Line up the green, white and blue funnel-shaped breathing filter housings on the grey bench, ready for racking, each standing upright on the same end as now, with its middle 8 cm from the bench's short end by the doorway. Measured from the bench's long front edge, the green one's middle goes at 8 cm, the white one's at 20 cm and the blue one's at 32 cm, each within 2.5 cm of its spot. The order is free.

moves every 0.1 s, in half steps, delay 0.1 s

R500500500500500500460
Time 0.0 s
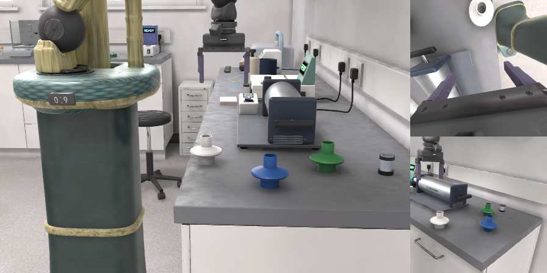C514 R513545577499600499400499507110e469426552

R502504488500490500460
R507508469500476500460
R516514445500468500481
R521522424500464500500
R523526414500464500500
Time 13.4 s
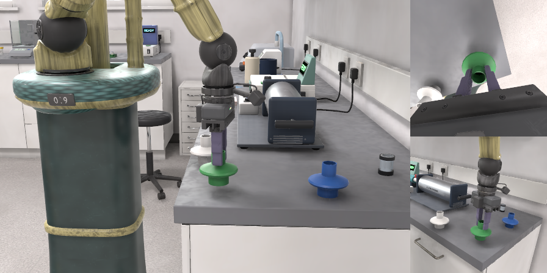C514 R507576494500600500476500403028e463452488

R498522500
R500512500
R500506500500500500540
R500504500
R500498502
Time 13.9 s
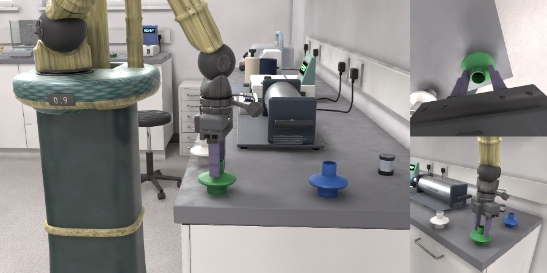C514 R506581493500600500476500403053e465455488

R500496502
hold
R502500500
hold
R500496500
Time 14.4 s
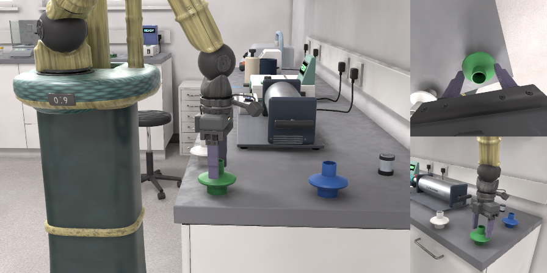C514 R506580493500600500476500403068e465455488

R500476500
R499454504
R497438521500496502500
R492432544501494504500e475454522
R493452572501492504500e495460535
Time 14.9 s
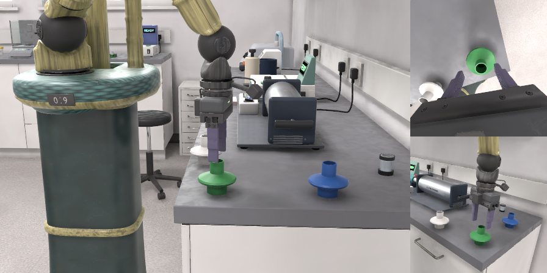C514 R506570496499600500478500402068e461449490

R490478597501492504500e519472548
R489496605501492506500
R489502601501494506500
R487506601501494506500
R487506601503492504500
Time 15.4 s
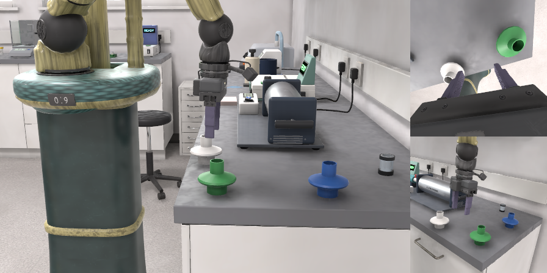C514 R503566522495600500485499401068e466441503

R490504595503492504500
R492502582501492506500
R493502562501492506500e526508526
R494502543503492504500
R497502521
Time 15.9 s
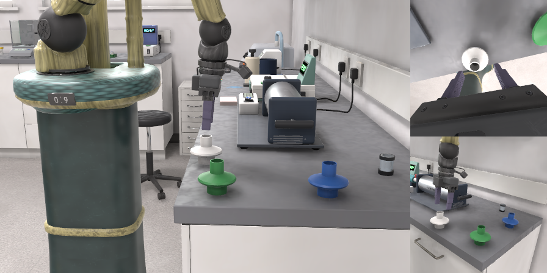C514 R501567543490600500492500400068e476441516

R499500510
hold
hold
R500500498
hold
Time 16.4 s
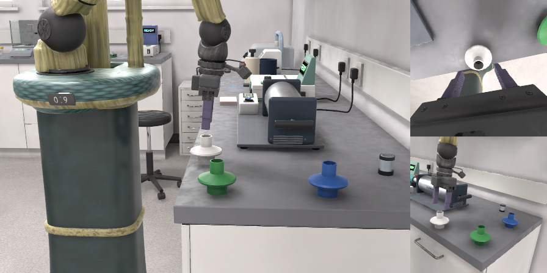C514 R501567544490600501493500400068e477441517

R500508500
R500526498
R500540498
R500546500
R498542498
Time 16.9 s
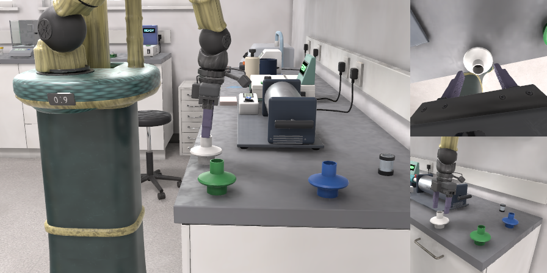C514 R501573544490599501493500400068e480444517

R496532499
R498520500500500500460
R500508500500500500460
R500502500498500500460
R499500504498500500473
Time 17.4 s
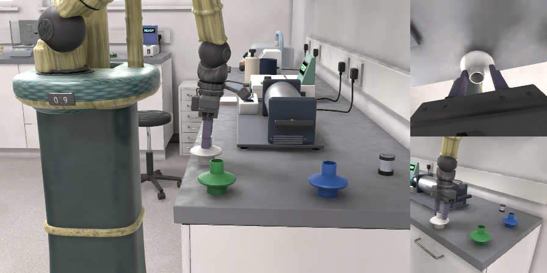C514 R500579544490599501493500400037e485449519

R500498502
R499496496
R499486496
R498472500
R500460500
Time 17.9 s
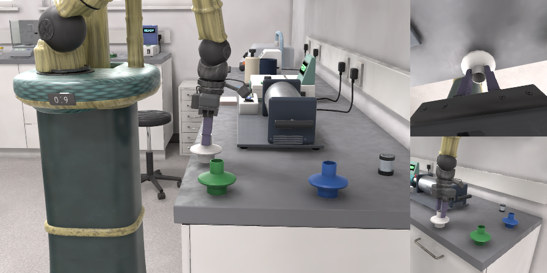C514 R500577544490599500493500400027e485448520

R500456500
R500464500
R498482502
hold
hold
